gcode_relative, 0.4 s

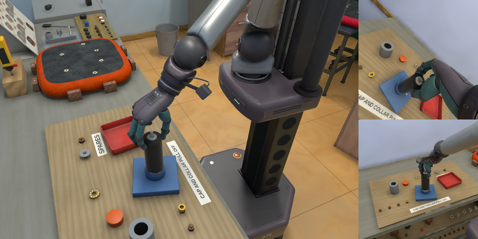R 482 228 950, 3 1 -100, 98 19 3, 41, tips 15 18 124, 24 74 125, 6 74 125, -10 40 63, -21 39 57. Camera 596 759 1478, -25 -72 -65, -94 34 0

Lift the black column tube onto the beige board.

G91 G1 X-0.3 Y-0.5 Z36.0 A0.0 B0.0 C0.0 S26.4
M100 (thumb) -0.1 1.6 -1.1
M100 (index) -0.1 -1.1 -0.1
M100 (middle) 0.1 -1.0 -0.5
M100 (ring) 0.1 -0.1 -3.8
M100 (little) -0.6 0.5 -2.7
